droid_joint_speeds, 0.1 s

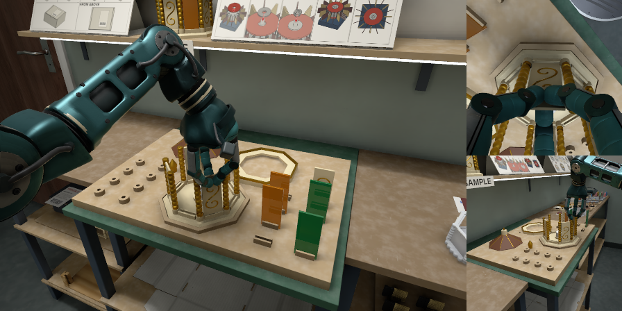R joints 30 -7 117 -33 -89 -116, 312 -195 931, 10 1 -99, 14 99 2, 2, tips 0 -8 152, 7 4 152, -10 6 154. Torso joints 811. Base. Camera -156 -240 1242, 87 1 -49, 0 -100 -1

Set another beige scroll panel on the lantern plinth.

[0.01, -0.01, -0.02, 0.01, 0.03, 0.00, 1.00, 0.000, 0.000, 0.000, 0.000, 0.000, 0.000, 0.000, 0.000, 0.000, 0.000, 0.000, 0.000, 0.00]
